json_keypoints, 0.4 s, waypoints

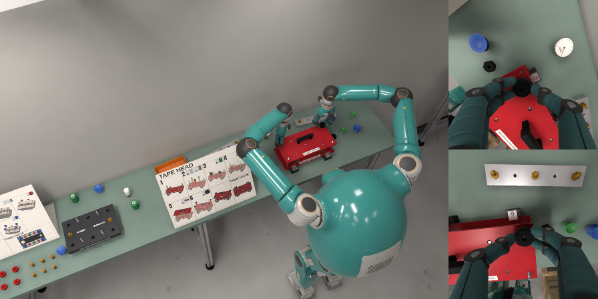R 496 -150 977, 0 1 -100, -6 -100 -1, 22, tips 0 -20 145, 12 20 146, -12 20 146. L 495 91 977, 1 1 -100, 85 -52 1, 22, tips 0 20 145, 12 -19 146, -12 -20 146. Base. Camera -489 721 2639, 52 -18 -83, -38 -93 -4
{"right": {"points": [495.7, -150.7, 1097.0, 497.1, -128.9, 977.1, 494.6, -170.9, 976.8], "thumb": [0.0, -19.6, 144.9], "index": [11.5, 19.6, 146.1], "middle": [-11.5, 19.6, 146.2]}, "left": {"points": [493.7, 90.2, 1097.0, 513.5, 80.3, 977.1, 477.4, 102.4, 976.8], "thumb": [0.0, 19.9, 144.9], "index": [11.5, -19.3, 146.3], "middle": [-11.5, -19.8, 146.2]}, "base": [0.0, 0.0, 0.000]}

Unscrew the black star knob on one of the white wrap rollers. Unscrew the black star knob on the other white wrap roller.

{"right": {"points": [493.6, -151.9, 1098.0, 483.5, -142.3, 978.1, 504.5, -159.8, 978.0], "thumb": [0.0, -1.9, 137.6], "index": [11.5, 5.2, 141.1], "middle": [-11.5, 6.1, 141.8]}, "left": {"points": [492.9, 90.8, 1097.9, 507.2, 97.3, 978.1, 481.8, 86.9, 977.7], "thumb": [0.0, 2.8, 137.9], "index": [11.5, -5.5, 141.4], "middle": [-11.5, -5.6, 141.4]}, "base": [0.0, -0.2, 0.000]}
